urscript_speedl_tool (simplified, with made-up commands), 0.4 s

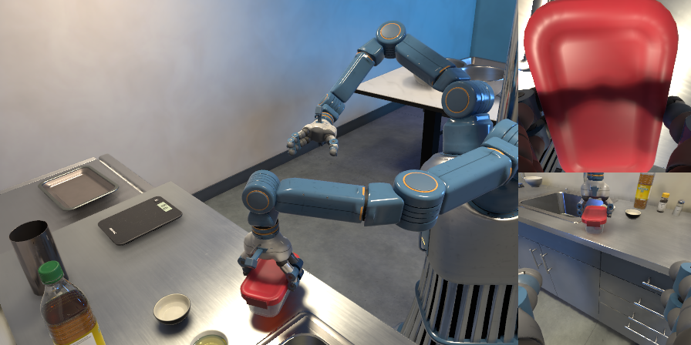R 103 588 1226, -39 26 -88, -92 0 40, 110, tips 0 -67 116, 15 66 117, -15 66 117. L -42 684 791, 0 100 0, -92 0 40, 92, tips 0 58 116, 16 -56 117, -15 -57 117. Camera 751, -5 47 88, 100 10 0

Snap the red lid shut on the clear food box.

right: speedl(in_tool([0.000, 0.000, 0.000, 0.00, 0.00, 0.00]), a=5)
right: rq_move(10)
right: set_thumb([0.000, 0.000, 0.000])
right: set_index([0.000, 0.000, 0.000])
right: set_middle([0.000, 0.000, 0.000])
left: speedl(in_tool([-0.001, 0.000, -0.006, 0.00, 0.00, 0.00]), a=5)
left: rq_move(85)
left: set_thumb([0.000, 0.000, 0.000])
left: set_index([0.000, 0.000, 0.000])
left: set_middle([0.000, 0.000, 0.000])
